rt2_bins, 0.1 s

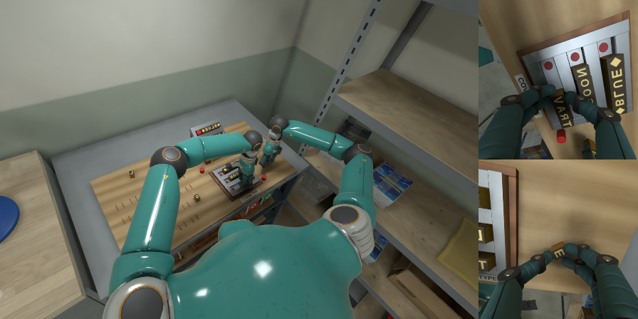R 487 -308 889, 0 -1 -100, 46 -89 1, 13, tips 0 -15 145, 12 18 147, -12 12 145. L 423 -161 899, 0 0 -100, 100 -9 0, 18, tips 0 19 146, 12 -12 144, -12 -19 147. Base. Camera -44 157 1657, 57 -34 -75, -38 -92 14

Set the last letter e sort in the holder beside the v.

0 128 128 130 128 128 128 255 128 128 128 128 127 128 128 128 128 128 128 134 128 128 128 203 128 129 128 128 125 129 128 127 128 128 128 128
